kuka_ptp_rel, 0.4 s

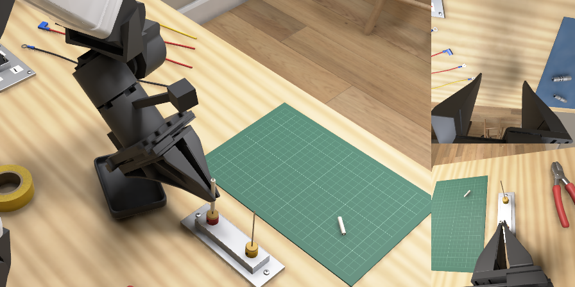R joints 24 12 124 55 134 -74, 344 -336 65, 16 -69 -70, -97 -23 1, 4. L joints 1 29 73 83 90 0, 397 294 106, -7 -1 -100, 1 100 -1, 75. Camera 2 -760 664, 46 55 -69, 78 -63 1

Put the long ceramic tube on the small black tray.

R: PTP_REL {A1 -0.13, A2 -3.30, A3 -3.27, A4 6.26, A5 0.00, A6 -0.12}
R: GRIP(2.4)
